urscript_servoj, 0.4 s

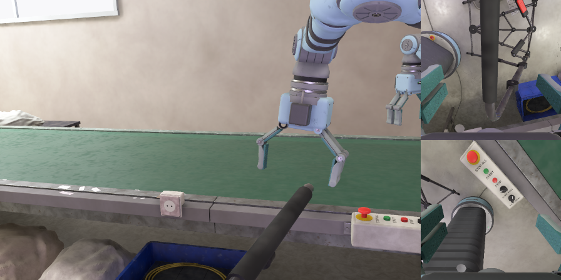R joints 68 0 46 0 -114 0, 551 -212 1127, 0 0 -100, 0 -100 0, 120. L joints -13 109 121 -88 72 -21, 303 427 1148, 4 13 -99, 81 58 10, 120. Torso joints 502. Camera -241 875 1392, 87 -44 -24, -46 -89 -4
servoj([1.1872, -0.0003, 0.7995, -0.0009, -1.9880, -0.0013]) # right
rq_move(0) # right
servoj([-0.2188, 1.8942, 2.1065, -1.5402, 1.2577, -0.3602]) # left
rq_move(0) # left
set_torso([0.502])

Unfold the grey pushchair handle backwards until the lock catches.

servoj([1.1852, -0.0021, 0.8052, -0.0026, -1.9904, -0.0004]) # right
servoj([-0.1509, 1.9919, 2.0714, -1.4035, 1.2754, -0.4218]) # left
